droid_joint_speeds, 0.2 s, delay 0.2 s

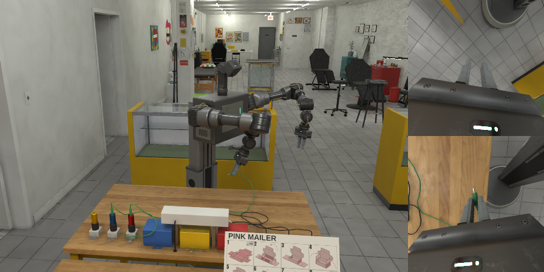R joints 94 -8 -116 130 -70 11 -6, 229 -105 125, -26 -33 -91, -78 63 0, 10. L joints 112 62 -118 119 -73 11 36, 419 388 204, -5 -13 -99, -94 34 0, 23. Torso joints 841. Base. Camera 1324 -1663 943, -62 73 -30, 76 65 0

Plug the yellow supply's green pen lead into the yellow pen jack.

[0.00, -0.01, 0.00, 0.01, 0.00, 0.00, 0.01, 1.00, 0.00, 0.00, 0.00, 0.00, 0.00, 0.00, 0.00, 0.79, 0.000, 0.000, 0.000, -0.30]
